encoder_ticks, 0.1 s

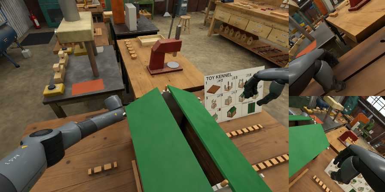R joints 79 123 -76 130 112 -46 -3, 475 -375 382, 0 1 -100, 90 43 0, 22, tips 16 27 124, 25 66 124, 6 66 125, -14 66 121. L joints 51 25 -72 49 27 -44 78, 729 159 16, 2 -5 -100, -96 -27 -1, 52, tips 17 -11 124, 27 -80 125, 6 -80 124, -16 -80 121. Torso joints 768. Base. Head 0 43. Camera 132 0 708, 73 0 -68, 0 -100 0
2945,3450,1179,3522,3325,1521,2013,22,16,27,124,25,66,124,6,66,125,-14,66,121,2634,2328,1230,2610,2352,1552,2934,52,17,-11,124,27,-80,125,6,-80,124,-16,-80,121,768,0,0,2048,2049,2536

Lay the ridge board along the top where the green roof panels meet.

2944,3448,1180,3521,3324,1520,2013,22,17,27,124,25,66,124,6,66,125,-15,66,121,2634,2326,1230,2605,2359,1554,2930,36,19,-37,120,26,-66,123,6,-71,123,-16,-76,121,768,0,0,2048,2049,2537
